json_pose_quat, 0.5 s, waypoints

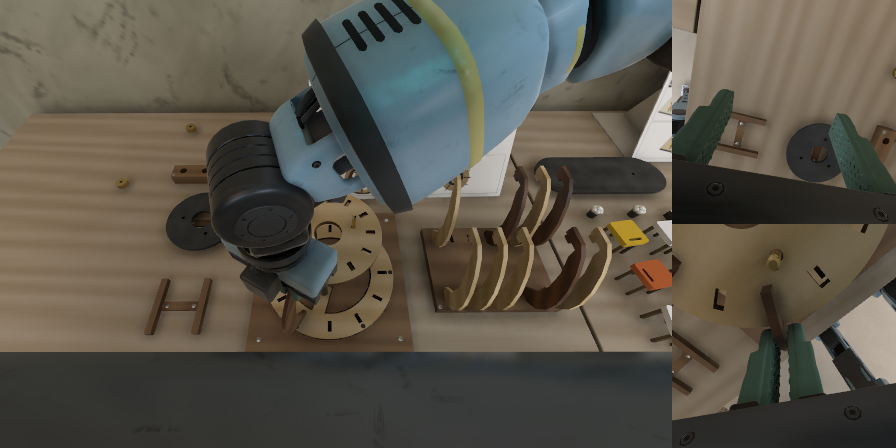R 320 58 158, 1 1 -100, -49 -87 -1, 9. L 395 426 279, -2 21 -98, 100 5 -1, 76. Base. Head 0 57. Camera 177 0 533, 54 0 -84, 0 -100 0
{"right": {"position": [0.320, 0.058, 0.158], "rotation": [0.005, -0.967, 0.253, -0.002], "gripper": 0.009}, "left": {"position": [0.395, 0.426, 0.279], "rotation": [0.079, -0.687, -0.719, -0.069], "gripper": 0.076}, "base": [0.000, 0.000, 0.000], "head": [-0.001, 0.995]}

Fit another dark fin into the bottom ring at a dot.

{"right": {"position": [0.320, 0.058, 0.171], "rotation": [0.005, -0.967, 0.254, -0.001], "gripper": 0.019}, "left": {"position": [0.394, 0.426, 0.280]}}
